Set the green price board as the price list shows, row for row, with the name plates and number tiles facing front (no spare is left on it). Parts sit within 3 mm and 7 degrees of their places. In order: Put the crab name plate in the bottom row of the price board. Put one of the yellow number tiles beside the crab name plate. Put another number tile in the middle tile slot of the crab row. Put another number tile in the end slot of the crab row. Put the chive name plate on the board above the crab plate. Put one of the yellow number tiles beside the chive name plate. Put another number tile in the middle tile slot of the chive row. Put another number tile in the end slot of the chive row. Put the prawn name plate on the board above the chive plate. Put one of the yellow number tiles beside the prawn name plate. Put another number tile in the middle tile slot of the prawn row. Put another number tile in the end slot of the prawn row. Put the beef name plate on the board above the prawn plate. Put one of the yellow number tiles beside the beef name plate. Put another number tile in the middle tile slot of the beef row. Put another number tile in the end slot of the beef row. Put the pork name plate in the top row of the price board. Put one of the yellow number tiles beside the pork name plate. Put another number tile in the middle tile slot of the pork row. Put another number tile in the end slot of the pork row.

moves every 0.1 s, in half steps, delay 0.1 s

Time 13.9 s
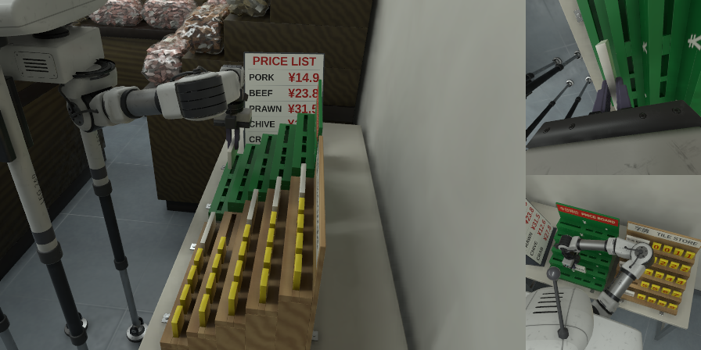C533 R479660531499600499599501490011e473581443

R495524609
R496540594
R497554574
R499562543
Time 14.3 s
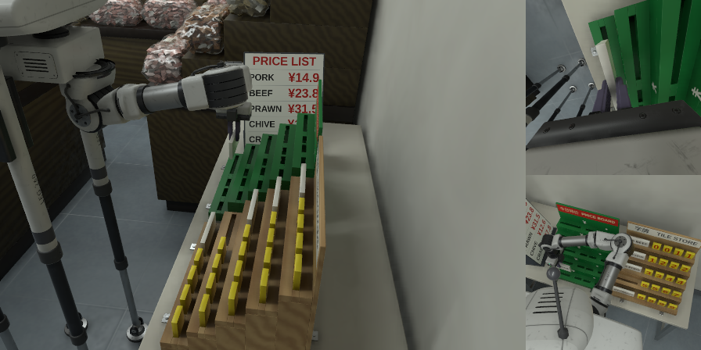C533 R478667554499600499599501490011e483587468

R500560516501500498500
R502548501
R501532498
R501516498
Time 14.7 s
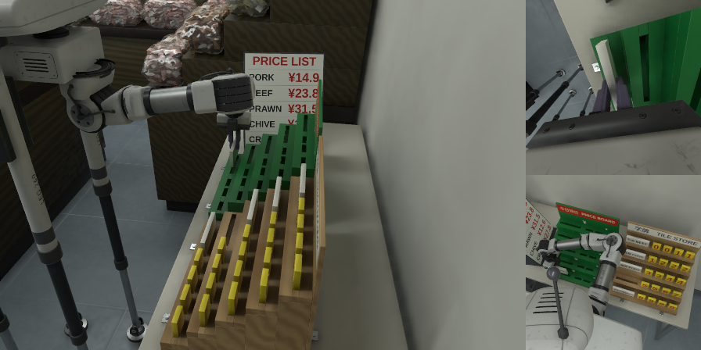C533 R478678558500600500599500490011e484592472

R500508500
hold
R500500500
hold
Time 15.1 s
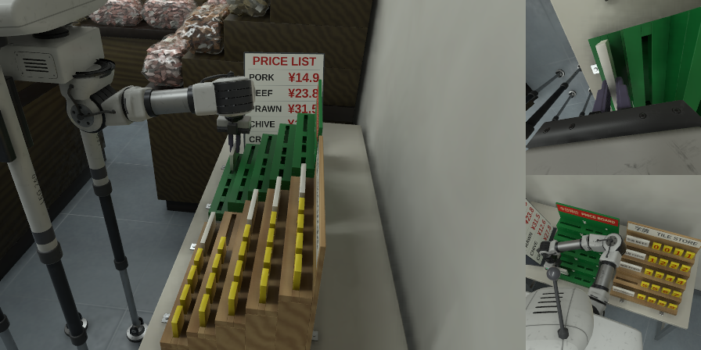C533 R478680558500600500599500490011e485593472

hold
R498502493
R497508488
R499508489
R499508494
R500512500
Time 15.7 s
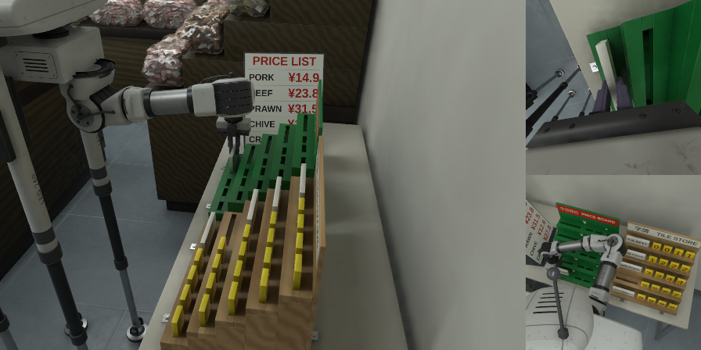C533 R477681556500600500599500490011e484593470

R500518500
R500522500
R500522500
R500514500
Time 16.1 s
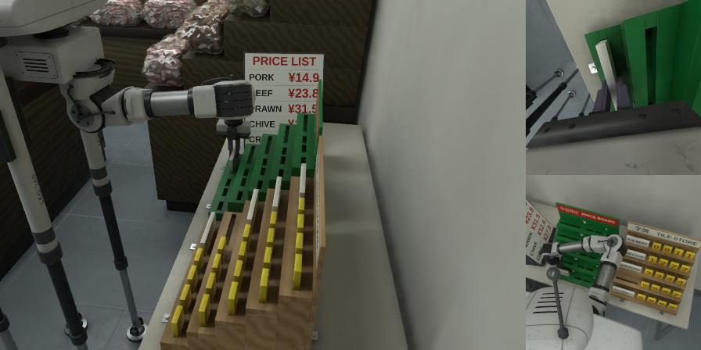C533 R477685556500600500599500490011e485595471

R500506500
hold
hold
R500502500502500501511
hold
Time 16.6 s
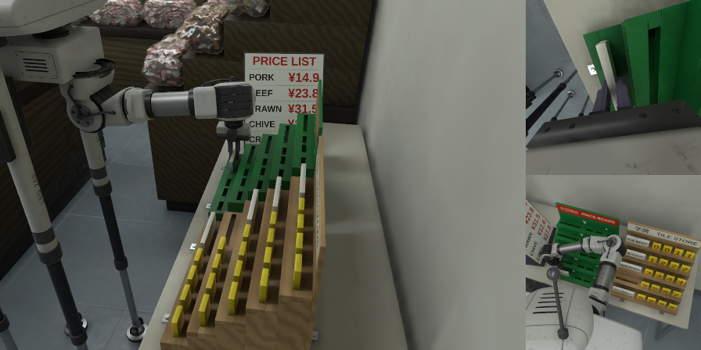C533 R477686556500600499599500490011e485596471

hold
hold
hold
hold
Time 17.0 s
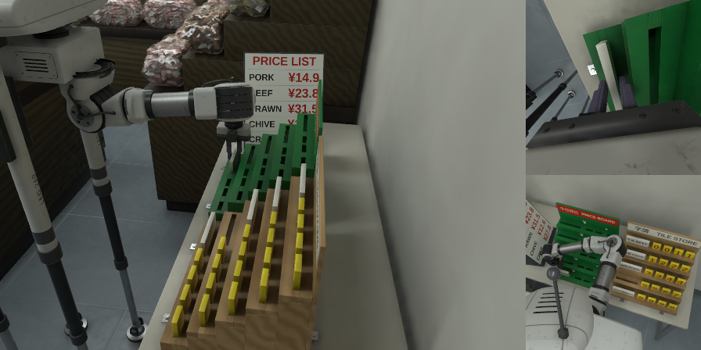C533 R477686556499600500600500490022e485596471

R500486500
R500462500
R503436487
R505420465
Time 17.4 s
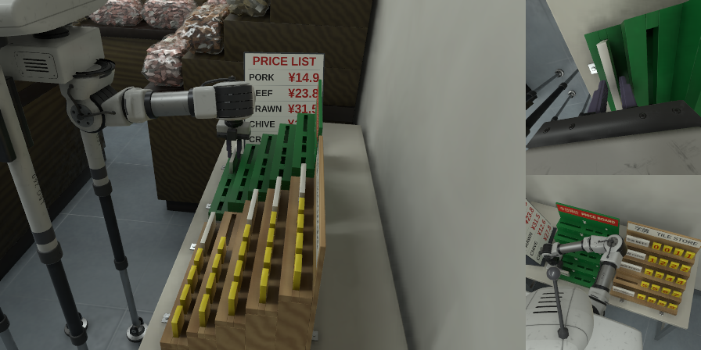C533 R477681556500600500599500490022e484592469

R511422438
R519438413
R522456395
R522468389
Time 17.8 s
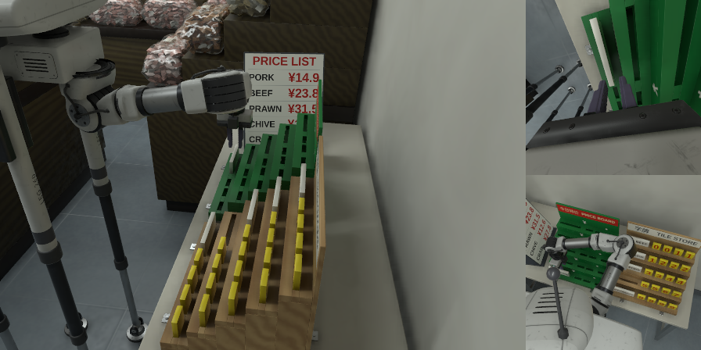C533 R480667542500600500599500490022e477583451

R521472387
R523474388
R523474388
R523474388
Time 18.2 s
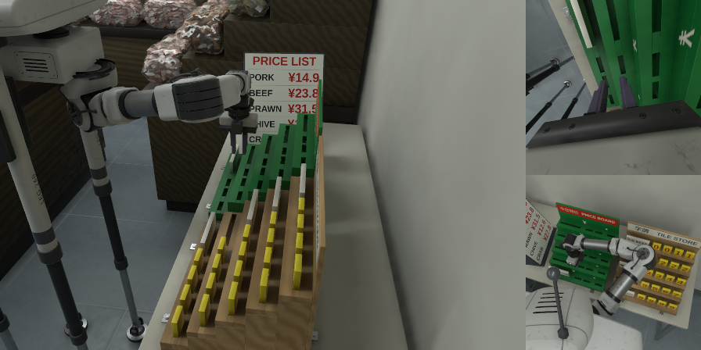C533 R484661522500600501599500490022e468581435

R521474387
R521474387
R523474388
R524472386497500500500
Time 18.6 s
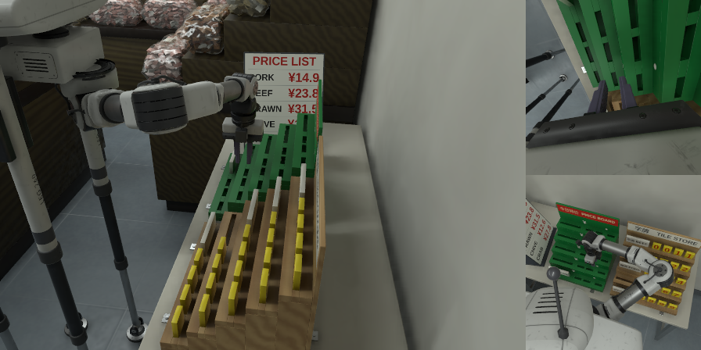C533 R489656499500600501599500490022e452579418

R523472388
R523474388
R523474388
R523472388
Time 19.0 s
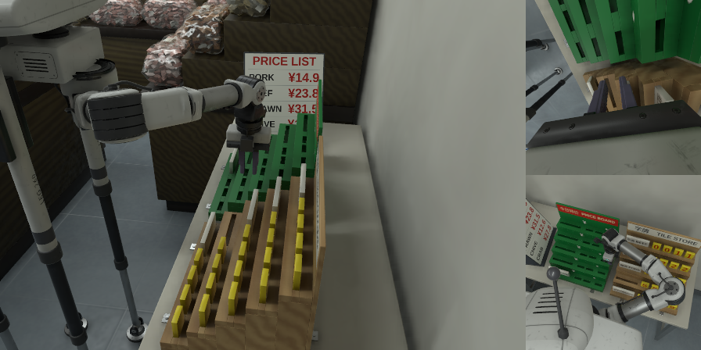C533 R495650474500600500600500490022e433578406

R523472388
R523472388
R523474388
R523474388
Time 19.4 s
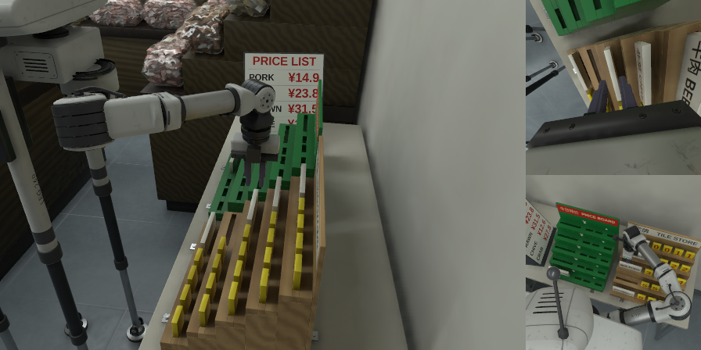C533 R499645454500600500600500490022e425579402

R523472388
R523472388
R522474389498500499500
R521480394
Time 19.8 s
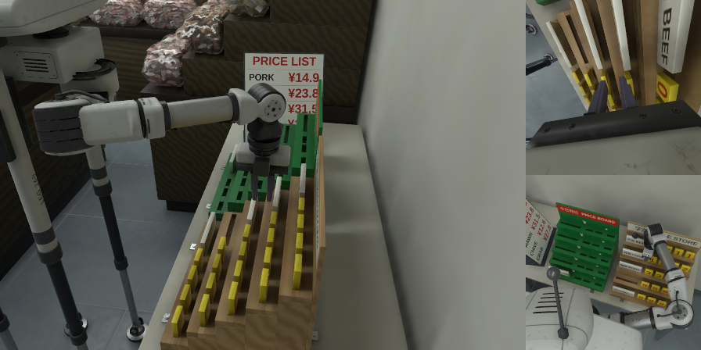C533 R504639430499600500599501490022e419580400

R519492408
R514512432
R508528461
R504532483
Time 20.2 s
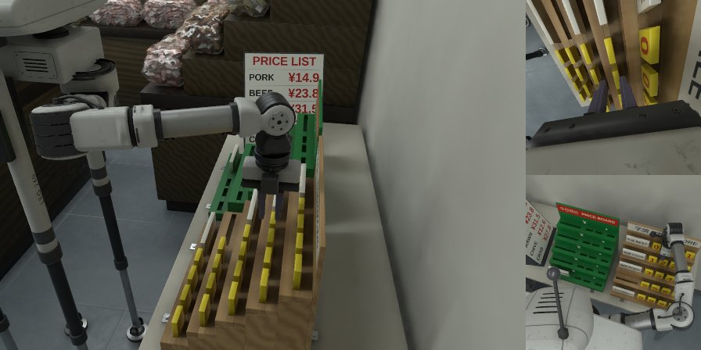C533 R508638412500600500600500490022e418582399

R502522497
R502512501
hold
hold
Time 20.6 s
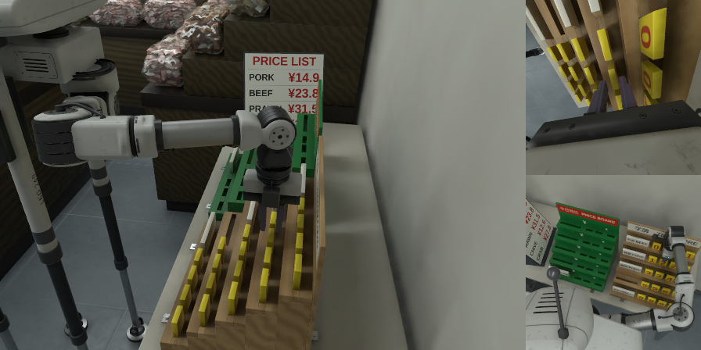C533 R508643410500600500600500490022e418584398

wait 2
R498508499
R498520496
R498536496
R501542498
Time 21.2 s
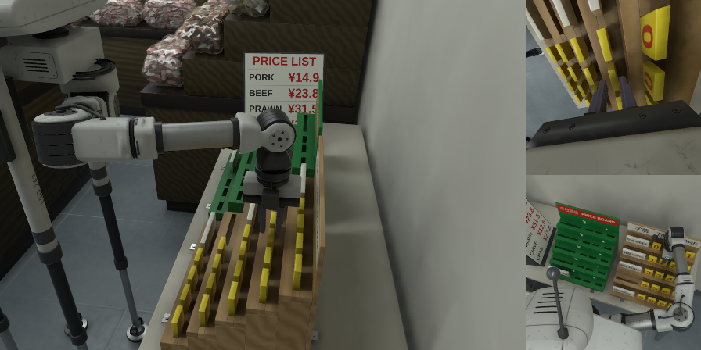C533 R508644410500600500600500490022e418585398

R501536498
R500522500
R500510500
hold
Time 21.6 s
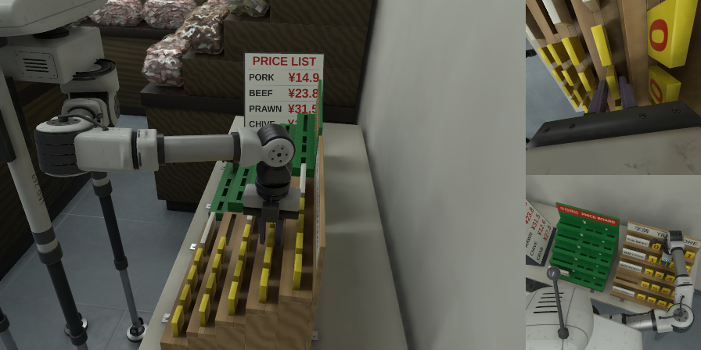C533 R508652409500600500600500490022e418589397

hold
R500500500500500500478
hold
hold
hold
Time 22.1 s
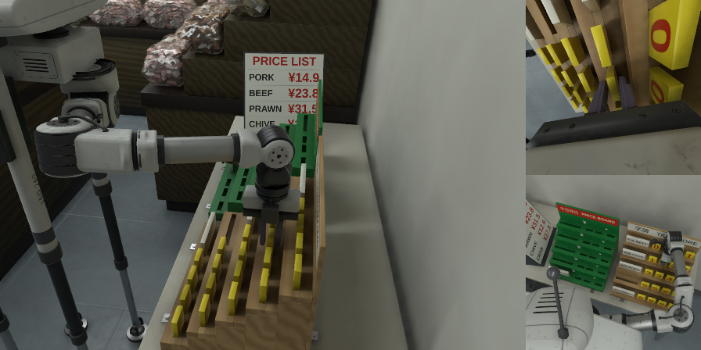C533 R508652409500600500600500490011e418589397

hold
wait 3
R500486500
R500472500
R500450500
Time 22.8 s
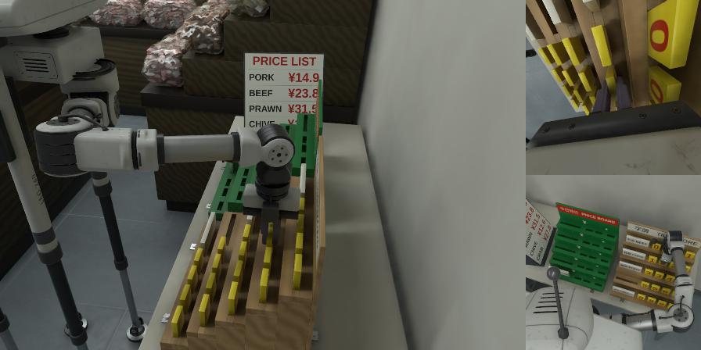C533 R508649409500600500600500490011e418588397

R499436502
R499424502
R499426502
R502442501
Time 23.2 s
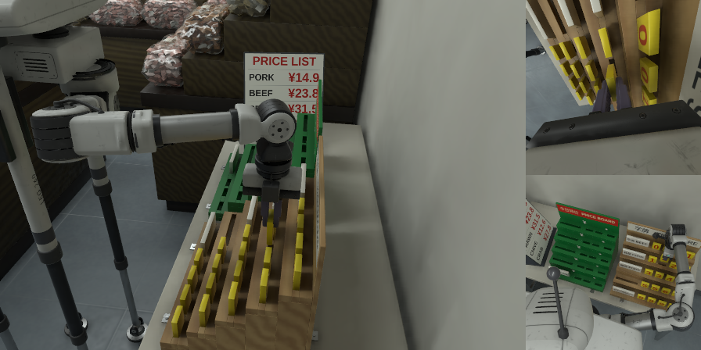C533 R508637409500600500600500490011e418583398

R502462501
R500480500
hold
hold
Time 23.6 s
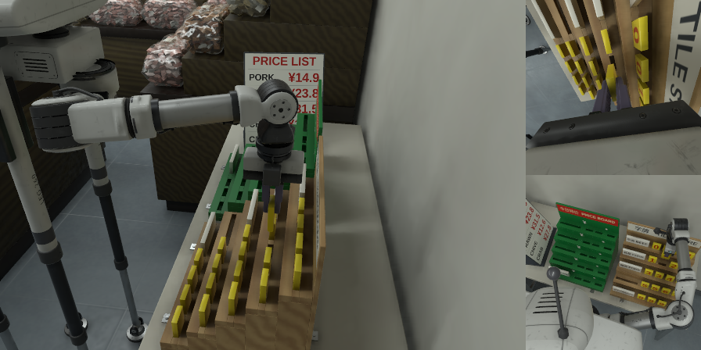C533 R508630409500600500600500490011e418579400

hold
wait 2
R494506523
R487510551
R479518581
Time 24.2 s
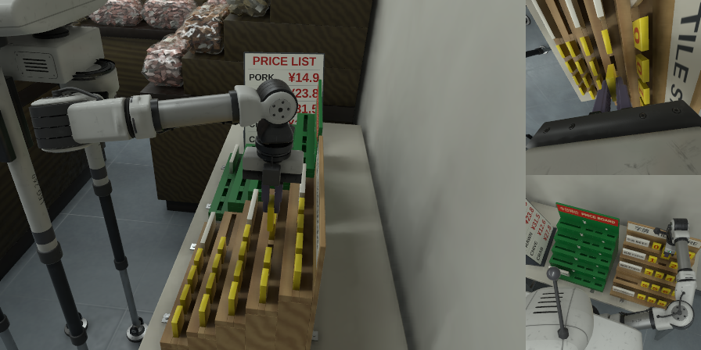C533 R508630411500600500599500490011e418579400

R473524598
R468530610
R467532612
R469534613
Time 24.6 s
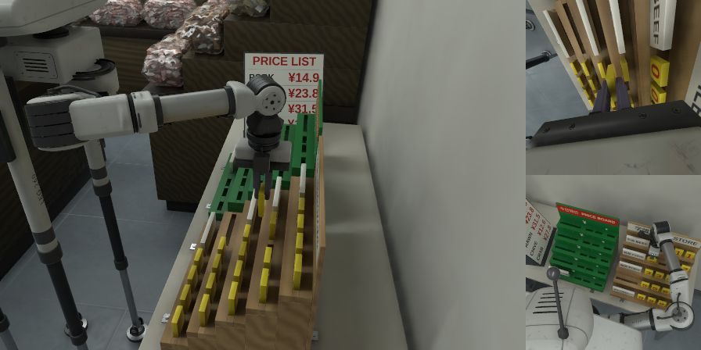C533 R502635429500600499599500490011e417578400

R470534612
R470534612
R469534613
R469534613
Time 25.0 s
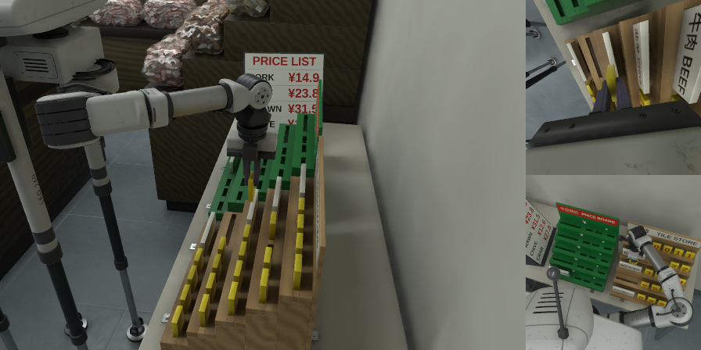C533 R495642455500600499600500490011e423577402

R467534612502500501500
R470534612e569528519
R470534612e577534525
R469534613e581524536
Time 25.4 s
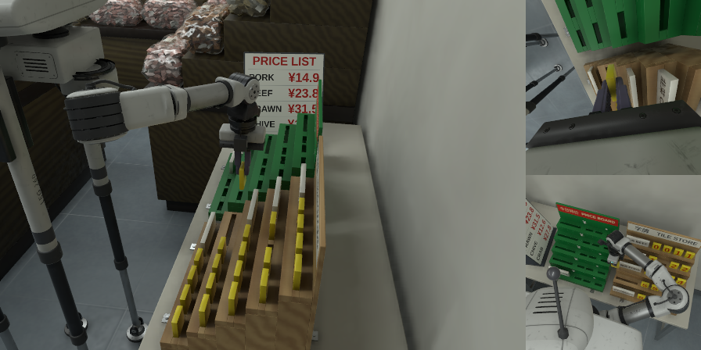C533 R489648475500600499600500490011e433578405

R467532612
R469532613
R470534612
R470536612
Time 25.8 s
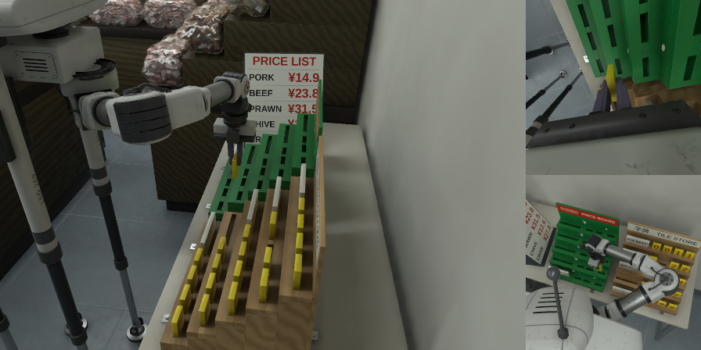C533 R482656501500600499600500490011e455581419

R470540609
R474552600
R478566582
R486572550
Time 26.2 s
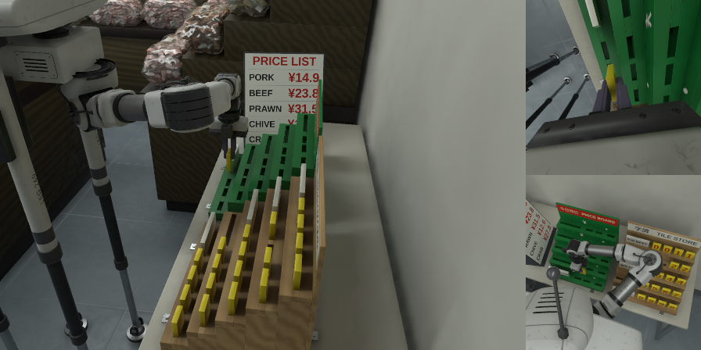C533 R476666522500600499600500490011e471585437

R495570519
R500554503
R501536498
R500518500
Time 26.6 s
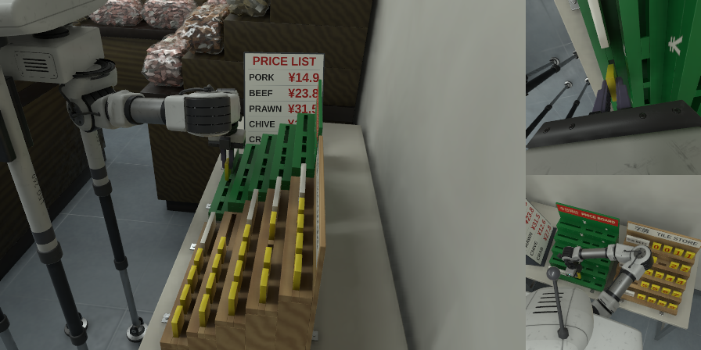C533 R474678527499600500600501490011e474591440

R500508500
hold
hold
hold
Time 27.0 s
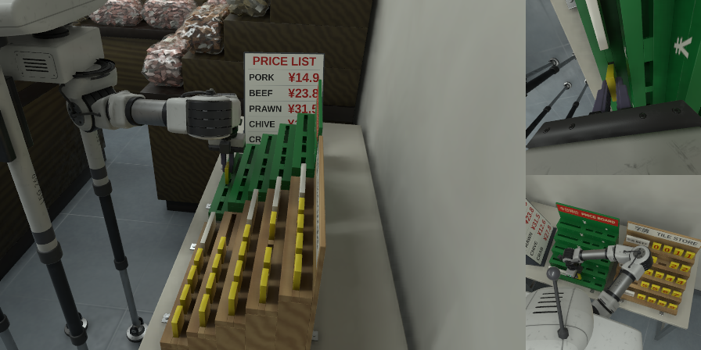C533 R474680527500600500600500490011e475592441

R502504501
R502508501
R502516501
R500520500
R500524500
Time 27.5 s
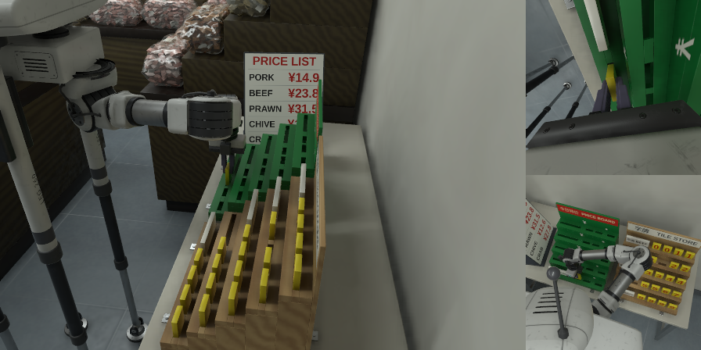C533 R474682527499600500600500490011e475594441

R500522500
R500514500
hold
hold
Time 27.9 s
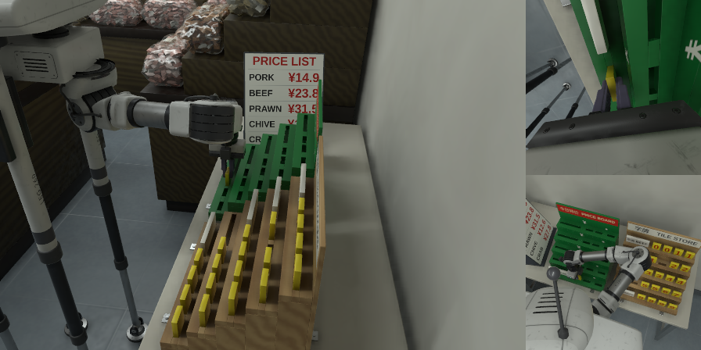C533 R474685527500600500600500490011e476595442

R500504500500500500511
hold
hold
hold
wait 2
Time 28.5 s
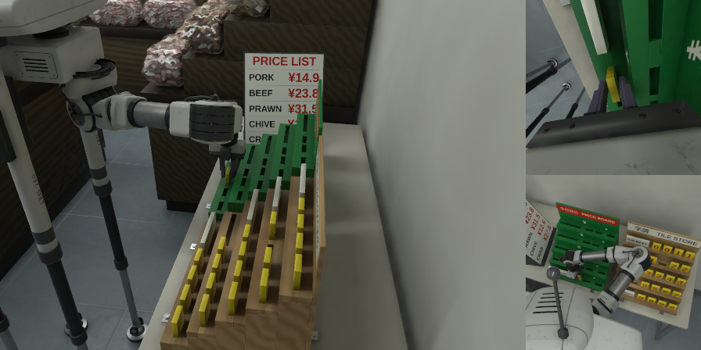C533 R474686527500600500600500490022e476596442

R500484500
R500460500
R501436486
R500424459
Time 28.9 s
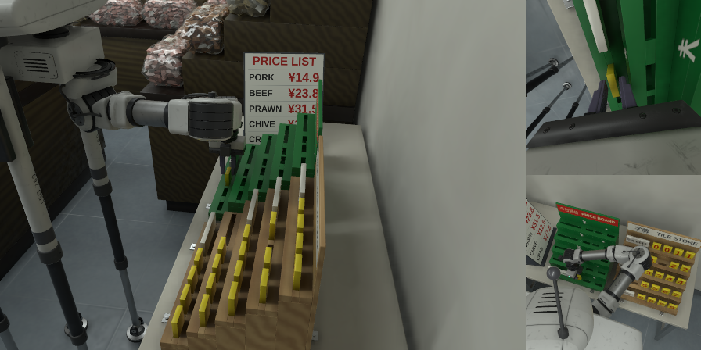C533 R474681527500600500600500490022e475594441

R499432428
R499452402
R499474386
R499486379e398492401
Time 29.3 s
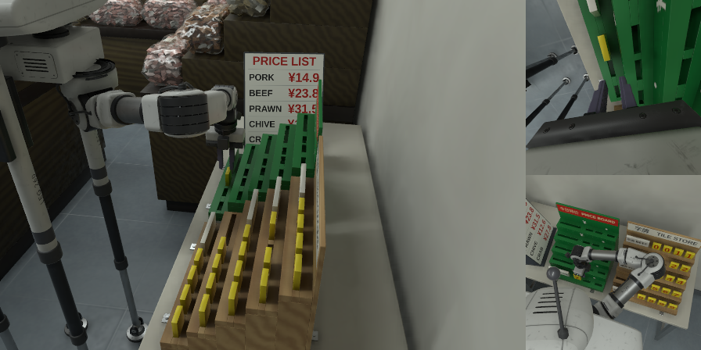C533 R475669511500600500600500490022e464585428

R499490379
R499490379
R501490380
R499492379
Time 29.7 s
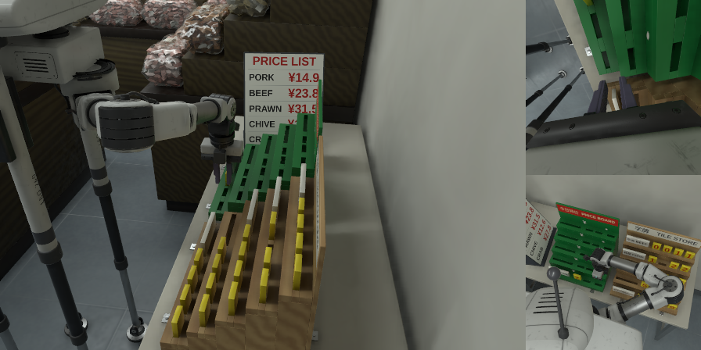C533 R475666484500600500600500490022e436583405

R499492379
R499490379
R501490380
R501490380
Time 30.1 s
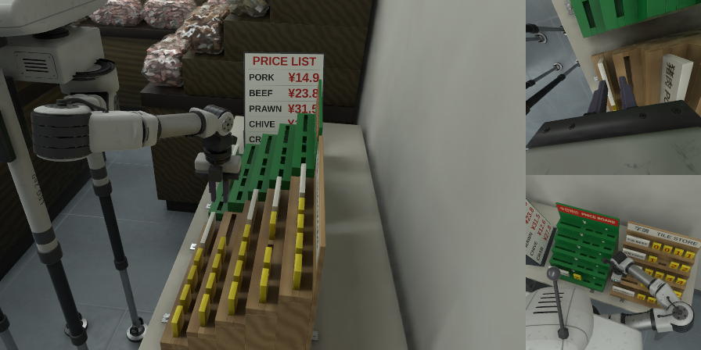C533 R475664459500600501600500490022e412582397

R499490382
R499490382
R501490380
R501490380
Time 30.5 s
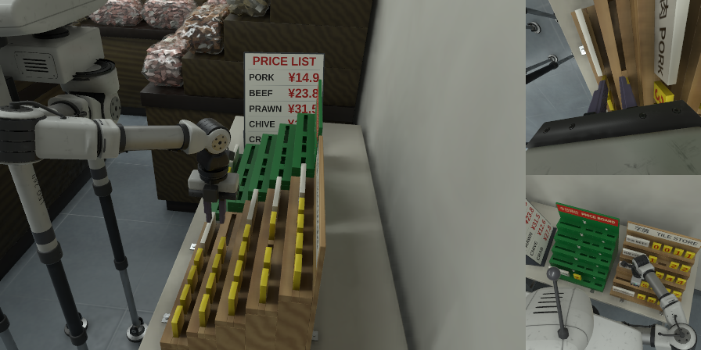C533 R475662438500600501600500490022e399583396

R499490382
R498490381
R499490379
R501490380
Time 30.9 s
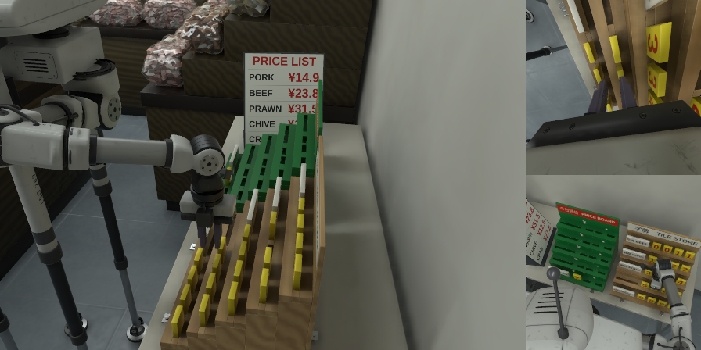C533 R475660410500600501600500490022e387585396

R501492383
R500494388
R500506403
R499522428497500500500
